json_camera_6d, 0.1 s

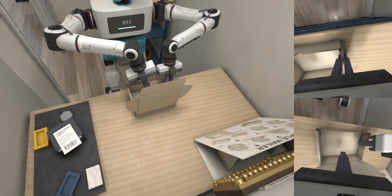R 12 -35 792, 27 58 77, 93 -37 -5, 0. L 128 -47 898, 7 79 61, 94 -25 22, 9. Base. Camera 751, 6 -54 -84
{"right": {"position": [0.012, -0.035, 0.792], "rotation": [-0.254, -0.726, 0.639, 0.929, -0.368, -0.049], "gripper": 0.000}, "left": {"position": [0.128, -0.047, 0.898], "rotation": [-0.331, -0.562, 0.758, 0.941, -0.254, 0.222], "gripper": 0.009}, "base": [0.000, 0.000, 0.000]}

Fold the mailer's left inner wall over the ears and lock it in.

{"right": {"position": [0.058, -0.040, 0.800], "rotation": [-0.262, -0.756, 0.600, 0.891, -0.429, -0.150], "gripper": 0.000}, "left": {"position": [0.129, -0.046, 0.900], "rotation": [-0.330, -0.565, 0.756, 0.942, -0.253, 0.222], "gripper": 0.007}, "base": [0.000, 0.000, 0.000]}
